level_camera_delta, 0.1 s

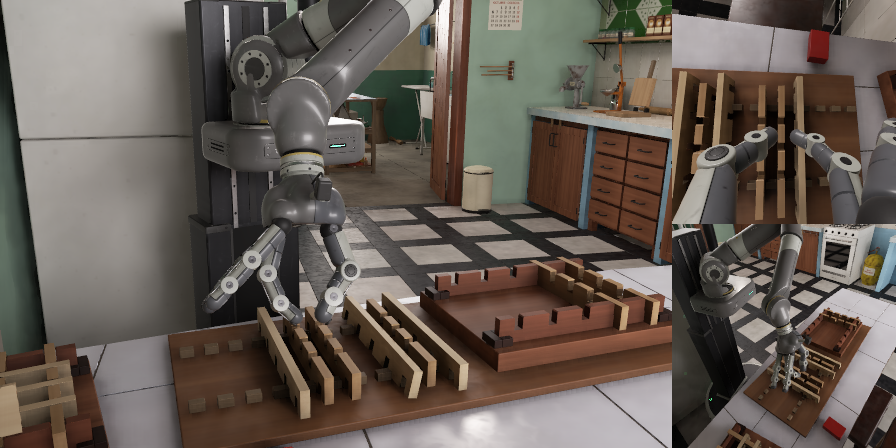R -37 314 751, 5 89 -45, -96 -7 -26, 16, tips 0 -20 175, 30 124 158, 0 18 178, -30 124 157. Base. Camera 415, 0 26 97, 100 0 0

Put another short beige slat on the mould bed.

R499502500500500501500t500500500i500501499m500500500 B500500500
